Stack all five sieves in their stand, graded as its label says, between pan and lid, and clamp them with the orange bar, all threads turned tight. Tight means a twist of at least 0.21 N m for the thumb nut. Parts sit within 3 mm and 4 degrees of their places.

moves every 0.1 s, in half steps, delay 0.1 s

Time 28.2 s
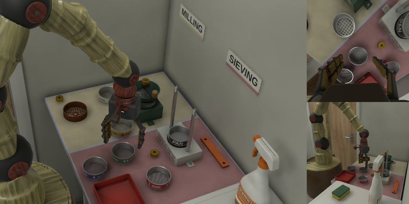C539 R495750505500600500597500475100e442604456

R499514497
R499534497
R499546497
R501542498500500500475
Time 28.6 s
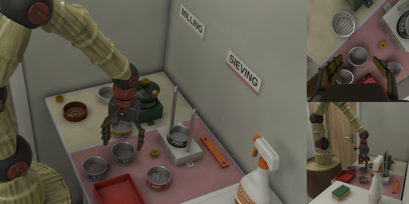C539 R495754505500600500597500475100e444605458

R499530497
R499518497
R497508497
R499500497
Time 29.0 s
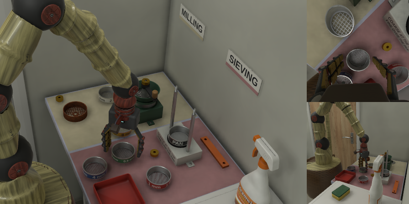C539 R495761505500600500597500475098e448608462

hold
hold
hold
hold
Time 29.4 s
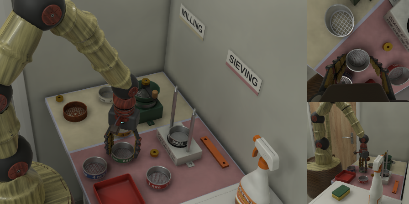C539 R495761505500600500597500475079e448608462

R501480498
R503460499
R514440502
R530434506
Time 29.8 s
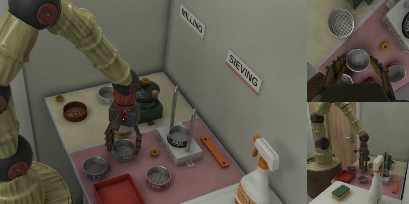C539 R496756505500600500597500475079e446607460

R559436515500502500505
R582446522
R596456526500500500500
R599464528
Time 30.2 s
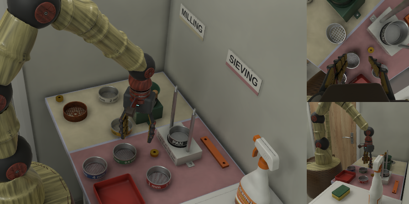C539 R509744509500600500597500474075e447605459

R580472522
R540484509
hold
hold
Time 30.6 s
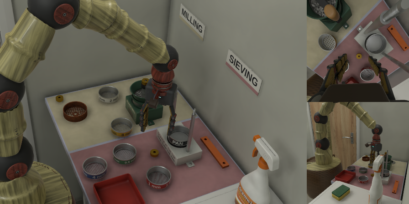C539 R522740513499600500597501475075e455607463

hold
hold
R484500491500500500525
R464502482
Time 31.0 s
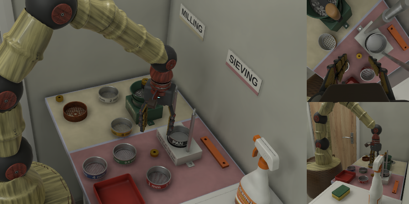C539 R522740513500600500597500475075e455607463

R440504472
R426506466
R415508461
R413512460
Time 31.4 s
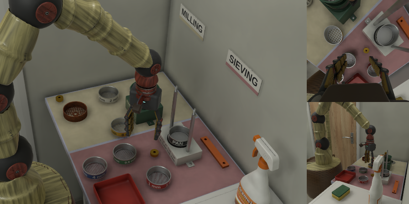C539 R509742507501600500597499475082e447605458

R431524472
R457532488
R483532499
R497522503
